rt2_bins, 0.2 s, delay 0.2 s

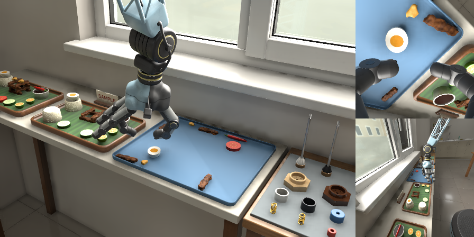R 652 -236 852, 9 16 -98, -46 88 11, 44, tips 0 -35 158, 30 124 157, 0 32 160, -30 125 157. Camera -68 -688 1336, 80 39 -45, 45 -89 2

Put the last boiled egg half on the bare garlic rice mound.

0 126 124 124 129 128 124 180 128 128 128 128 128 128 128 128 128 128 128 128
